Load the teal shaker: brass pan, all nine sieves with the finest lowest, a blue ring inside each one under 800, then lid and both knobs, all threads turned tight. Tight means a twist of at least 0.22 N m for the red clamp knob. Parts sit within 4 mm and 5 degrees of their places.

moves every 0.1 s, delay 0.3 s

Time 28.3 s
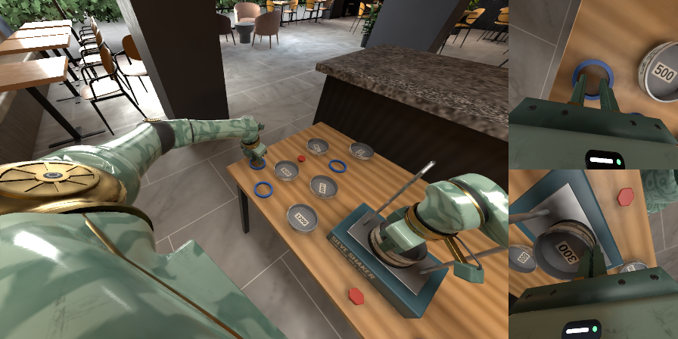C548 R583613285500600500406500465004e616547221 L504643388517597519573500432024e437568337

hold
L500499500500500500520
hold
hold
hold
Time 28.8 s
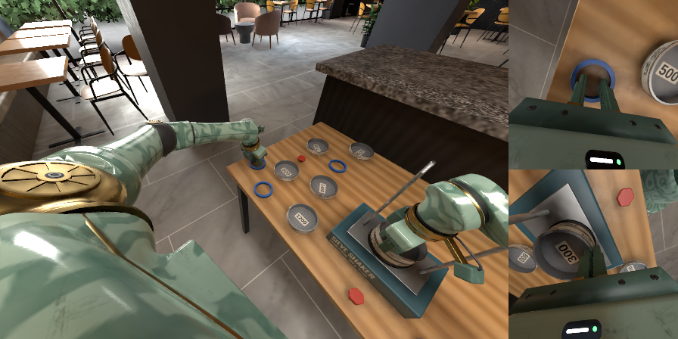C548 R583613285500600500406500465004e616547221 L504643387518597519573500432025e438568337

R500500500 L500491499
L500476498
R500501500500500500514 L506467489
L515468473500501500500
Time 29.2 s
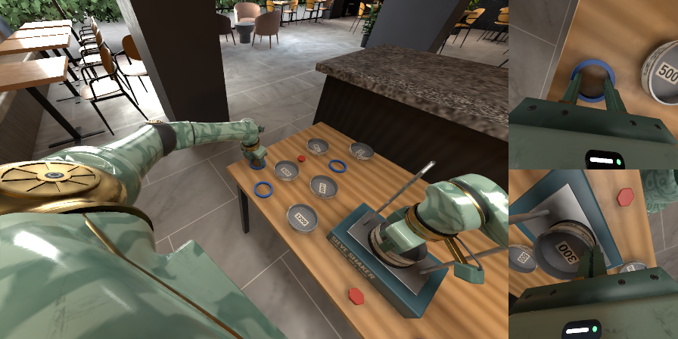C548 R583613285500600500406500465004e616547221 L504642387517597519573500432040e437568337

L522476460500503500500e497489503
L525481454500503500500
L526485453500503500500
L527486451499503500500
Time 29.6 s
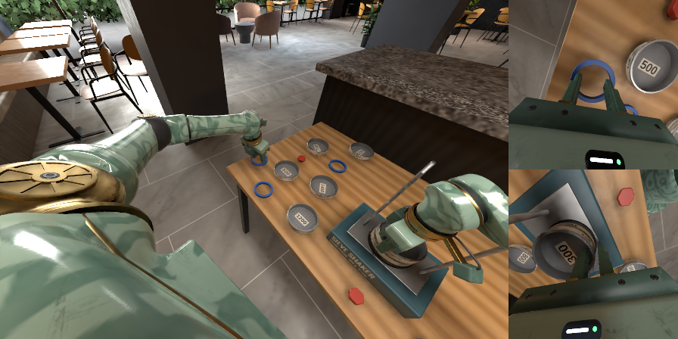C548 R583614285500600500406500465018e616547221 L508631380518597519573500431040e434563339

R499492499 L527486451499503500500
R499479499 L527486451499503500500
R501473492500500500512 L527486451500503500500
R503479479500499500500 L527486451500503500500
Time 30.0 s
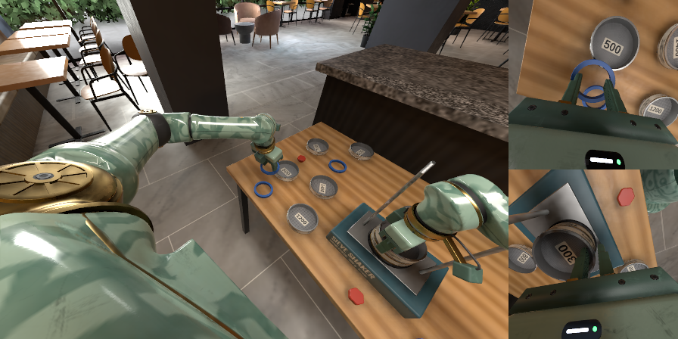C548 R583613285500600500406500465018e616547221 L520624359519596518569500428040e438562340

R506490464500498500500 L527486452499503500500
R509501453500497500500 L526486452499503501500
R513508447500497500500 L527486451500503500500
R518511447499497500500e509499446 L527486452500503500500
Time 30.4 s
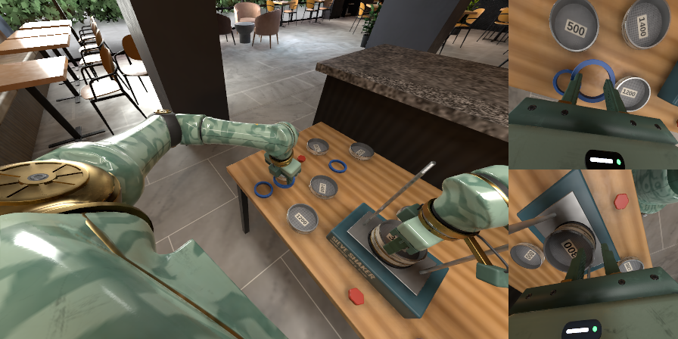C548 R584605277500600500407500464030e620542214 L532619339520596517566500425040e449563341

R524511449499497500500e505497445 L527486452499503500500
R530509453499497500500 L526485453499503500500
R534509454499497500500 L527486452500503500500
R536509456499497500500 L529486453
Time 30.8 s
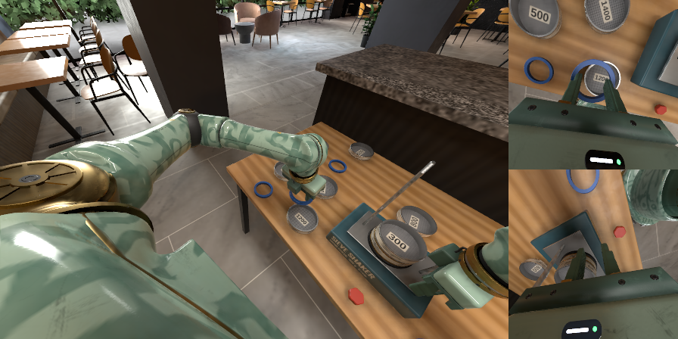C548 R592609256500600501408500460030e624542192 L543613320520597517563500423040e466562340

R536510456500496500500 L531486454
R536509457500497500500 L532486457499499500500
R535509458499497500500 L535487460
R535509458499497499500 L539488464499498500500
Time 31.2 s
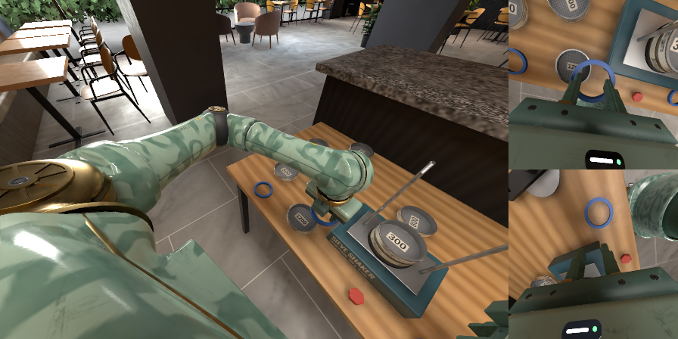C548 R604612240500600500410500456030e621542168 L553608302521596516561500421040e486557335

R536509457500497499500 L542491472e540496468
R536508457500497499500 L545495484500500500500
R535508458499497500500 L544501498500502499500
R535508458499497500500 L543505510500504499500
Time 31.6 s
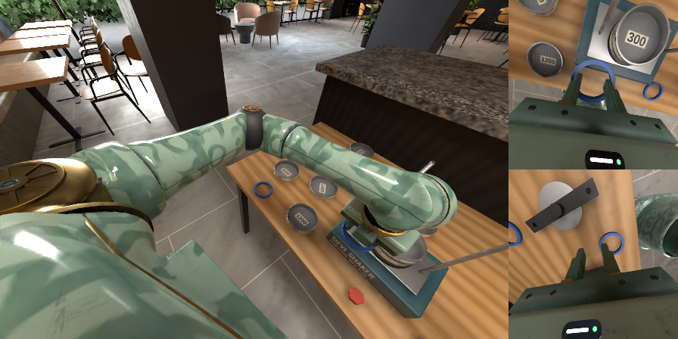C548 R619616223500600500412500452030e614541151 L569603286520597516563500423040e505553323

R536509458500496500500 L538507515500504499500
R536509458500496499500 L532507515500504499500
R536508457500497499500 L522505512500503498500
R535508458500497499500 L510502507
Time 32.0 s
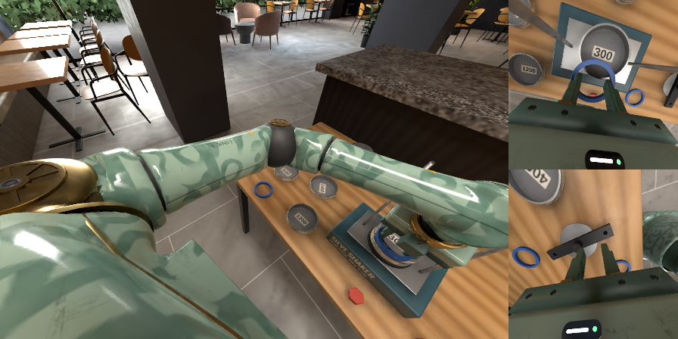C548 R636621203499600500415499447030e608541141 L589604287519597516560501420040e514555312

R532507462500497499500
R526506469e498503499
R517504479499499500500e500503501 L500500501
R508501490499499500500e500502501
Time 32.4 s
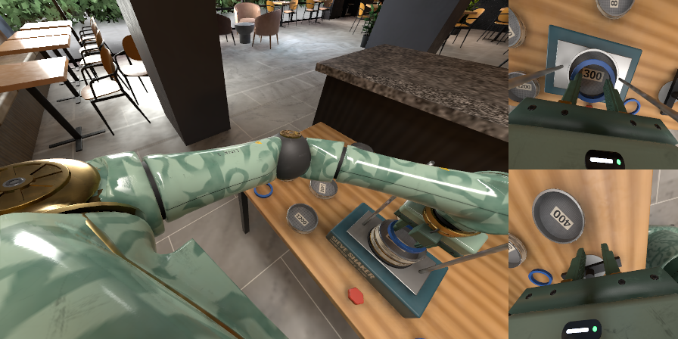C548 R651624186500600501418500443030e605540138 L595606290521597515558500419040e516556309

Re500500501
hold
R499500501
hold
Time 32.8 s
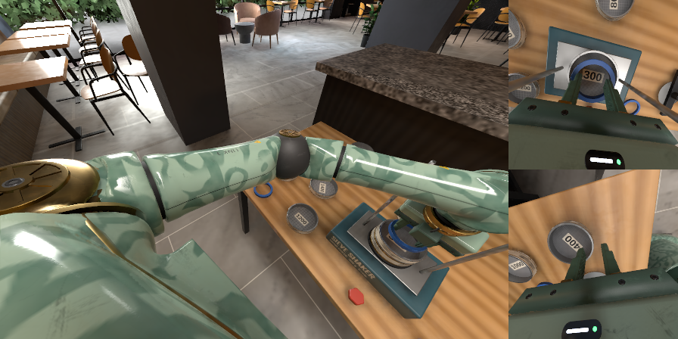C548 R656625180500600500419500442030e605540138 L595605290521597515558500419040e516556309

hold
R500509500 L501508500
R500519501 L502516500
R500524501 L502518500
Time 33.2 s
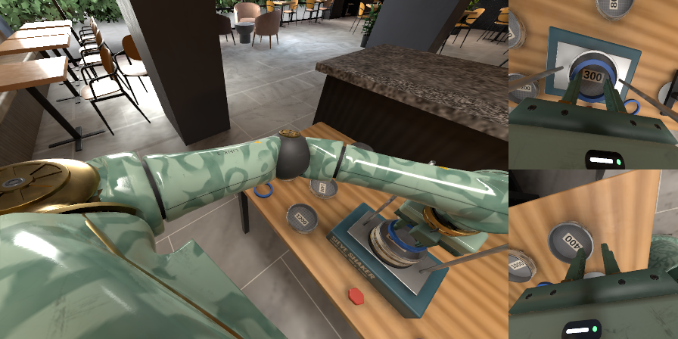C548 R656625181500600500419500442030e605540138 L595605290521597515558500419040e516556309

R500524500 L501514500
R500522500 L500512499
R500519500 L499511499
R500512500 L499507500
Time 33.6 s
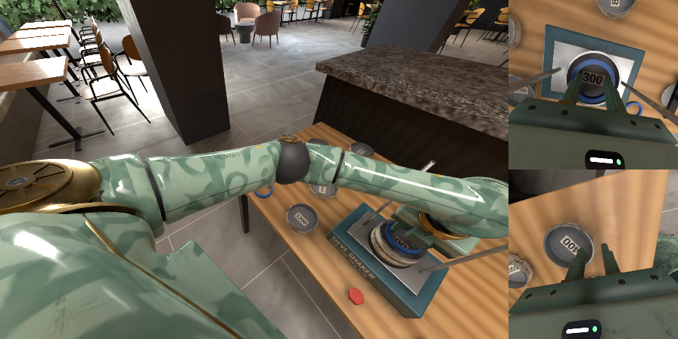C548 R656633181499600500419499442030e608542142 L595611290521597515558500419040e516560308

hold
hold
R500499500
R500499500500500500470 L500500500500500500497
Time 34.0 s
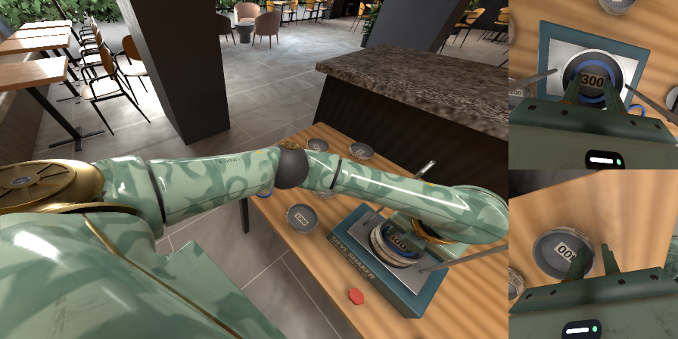C548 R656640181500600500419500442030e609543144 L595615290521597515558500419040e516561307

hold
hold
hold
R500497500 L499497500500500500493
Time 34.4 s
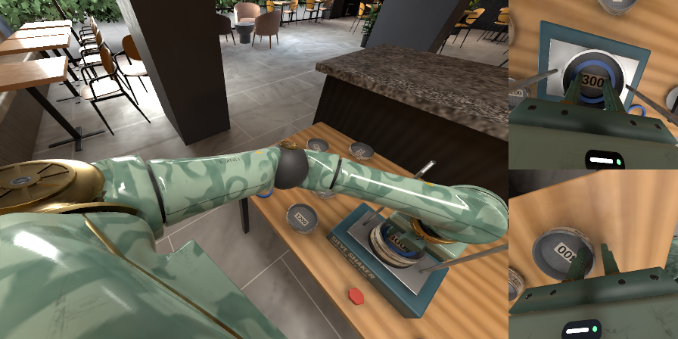C548 R656640181500600500419500442004e609543144 L595615290521597515558500419037e516561307

R499484501 L499486500
R495470504 L498474499500500500494
R483466515 L489472495
R471471526 L477479491
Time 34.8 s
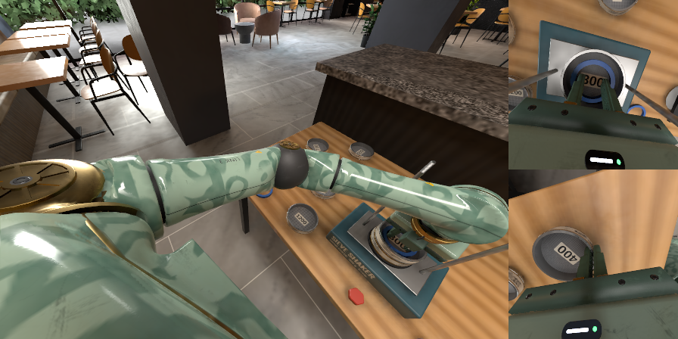C548 R656637181499600500419499442004e609542143 L595613290521597515558500419030e516560308

R464478534 L463493487500499500500
R460483536 L452504485500498500500
R458486537 L446511493500498501500
R459487536 L447512507500498501500
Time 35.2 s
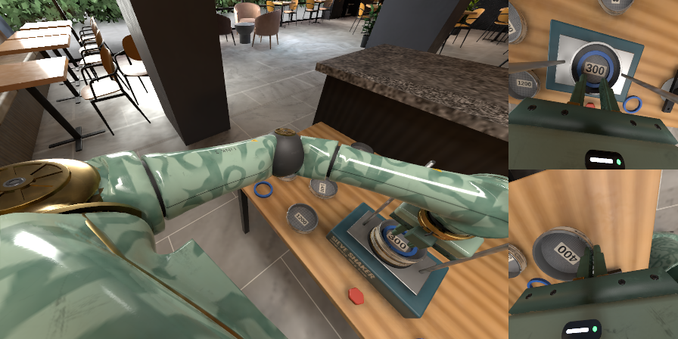C548 R644625192500600500419500442004e605540138 L585605286522596515559500419024e512557314

R459486537501500500500 L451512522499498501500
R459486537 L455512532499497501500
R459486537 L458512538500497501500
R459486537e517502524 L459512540500497501500
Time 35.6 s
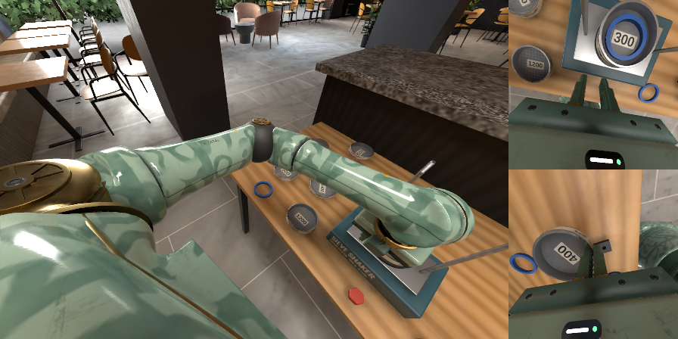C548 R629620205500600500418500442004e607540141 L566609289522596516561499420024e499559327

R459486536e519498529 L460512540500497501500
R460486536e519498535 L460512540500497501500
R460486536e519500540 L461512541500497501500
R459486537e519499545 L463511542500497501500
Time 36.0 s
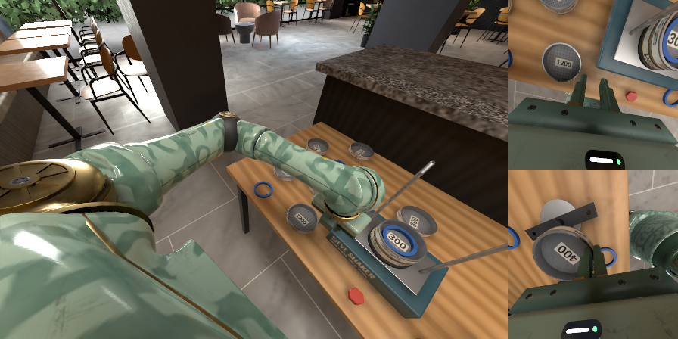C548 R612615221500600500418500442004e614541150 L550614305521596516564499423024e478562337

R460485538 L462512542500497500500
R462484539 L463512542501496500500
R464483540 L464511542501496500500
R466483541 L465512542500496500500
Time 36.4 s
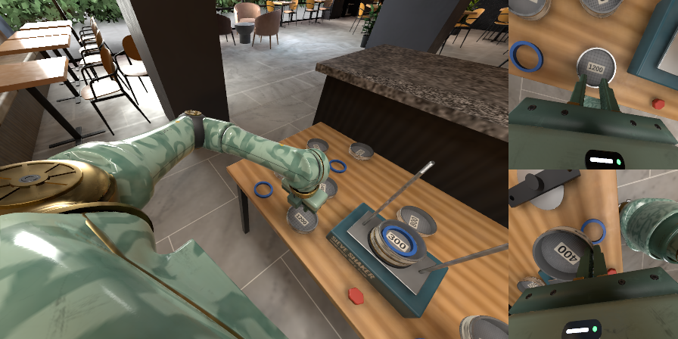C548 R596609235500600500419500442004e621540169 L534619322520597517567499426024e456563341

R469482543 L464512543500496500500
R473482545 L465512542500496500500
R483486547 L471509534501497500500
R493492547 L479506525501498500500
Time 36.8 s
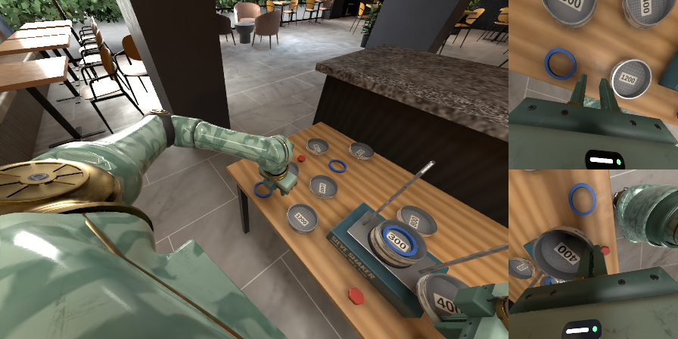C548 R581602252500600499419500442004e624539194 L519624339519597518571499430024e437562340

R506499545e491496532 L488503514
R516503540 L495501505
R520506532
R519507524
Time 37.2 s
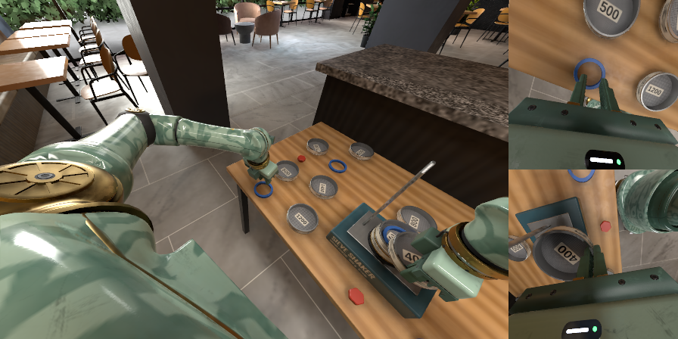C548 R579599274500600499419499442004e620538213 L509628351518597519573500432024e429561338

R513504514
hold
hold
hold
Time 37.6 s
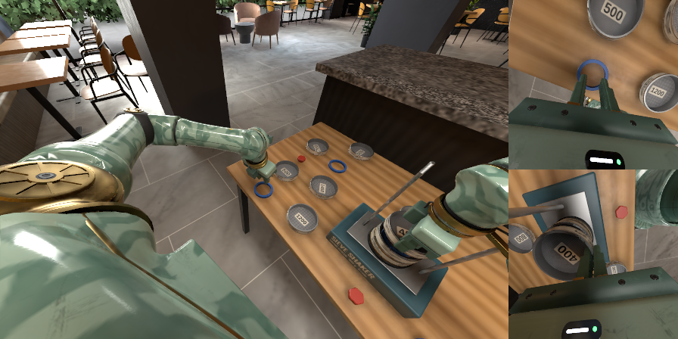C548 R584601283500600500419499442004e618539219 L509628351518597519573500432024e428560337

hold
hold
R501506498 L500507499
R501512497 L501515499
R501513497 L501520499
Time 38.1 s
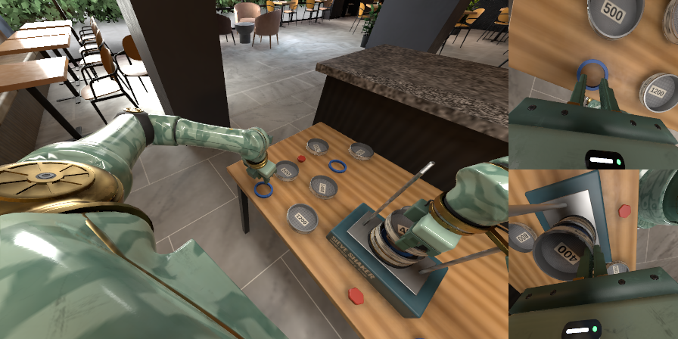C548 R585601283500600500419500442004e618539219 L509628351518597519573500432024e428560338

R500509499 L501519500
R499508499 L500518500
R499508499 L500518500500499500500
R500505499 L500518499
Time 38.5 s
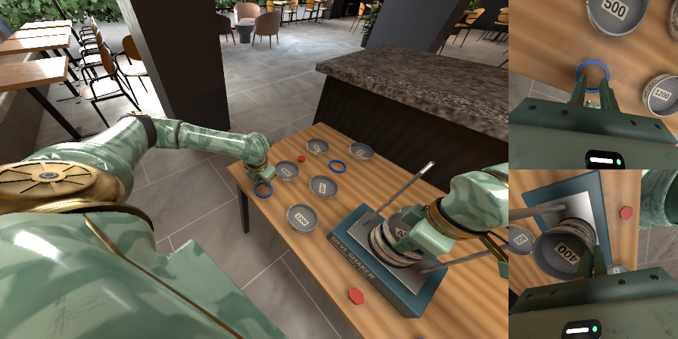C548 R585606282500600500419500442004e618541218 L510635351518597519573500432024e430564337

L501517499
L500510500
hold
hold
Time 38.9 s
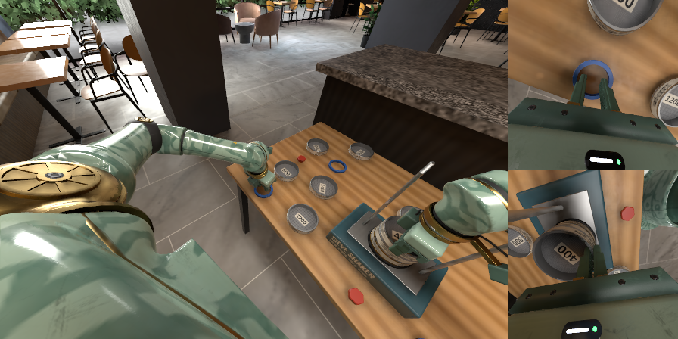C548 R585608282500600500419500442004e618543218 L510642351517597519574500432024e431567336

L500499499
R500501500500500500514 L500499499500500500520
hold
hold
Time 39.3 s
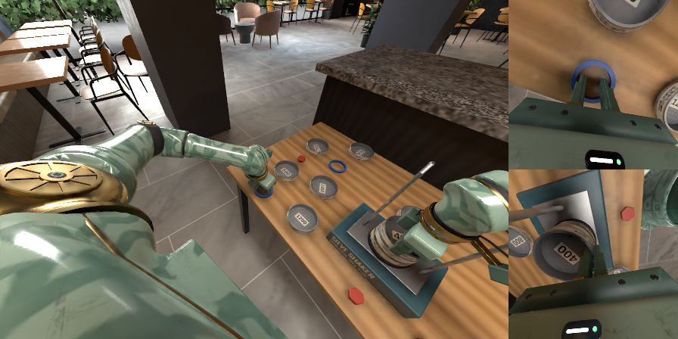C548 R585608282500600500419500442004e618543218 L510644351518597519574500432024e432568336

hold
R499497499 L500497500
R499485499 L501483498
R500474497500499500506 L503468495500501500500
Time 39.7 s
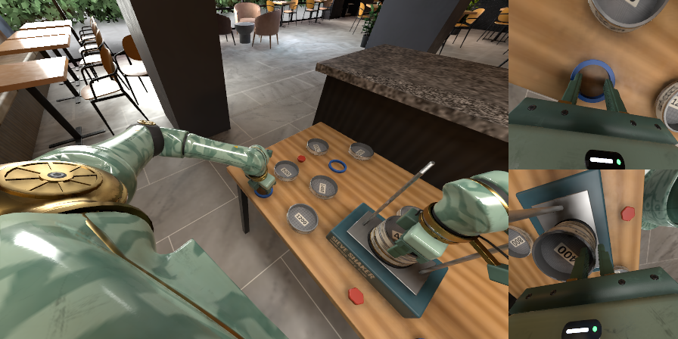C548 R585608282500600500419500442018e618543218 L510643351517597519574500432040e432568336

R500473486500495499500 L513463483500502500500
R500481472499491499500 L524468469500504500500
R504493460498486498500 L533473459500505500500
R510504453497483498500 L534477458500505500500
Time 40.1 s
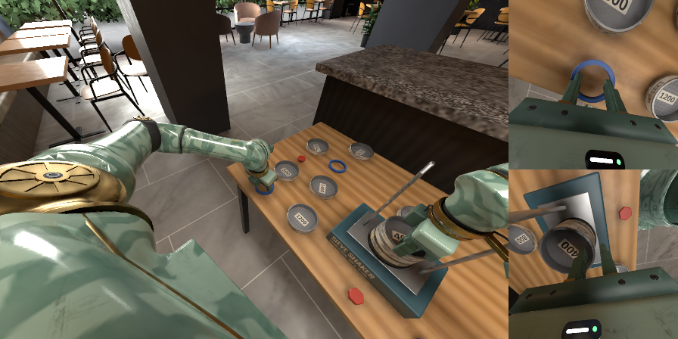C548 R585600278501600500421501438024e619538216 L514632346518597519572500431040e432564337

R518512452497482498500 L534479457500505500500
R526516455497483498500 L534480457500505500500
R535518462497482497500 L535479456499505500500
R541518470498482496500e501498462 L535479457499505500500
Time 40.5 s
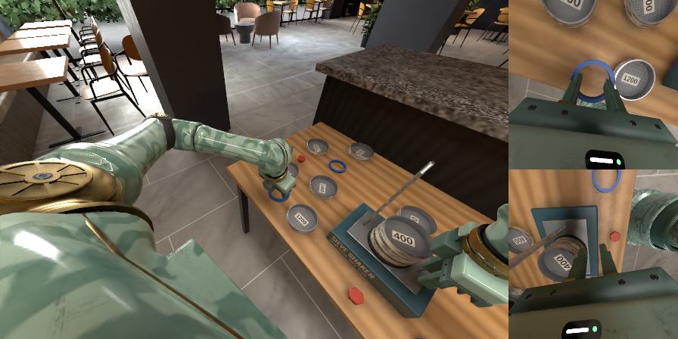C548 R589601262504600498436501423024e623536201 L526623331520596518568500427040e445565340

R547516481499481496500 L534478457500504500500
R551515489499481496500 L534478458500503500500
R554514493499482496500 L535478459
R555514495499482496500 L536477460
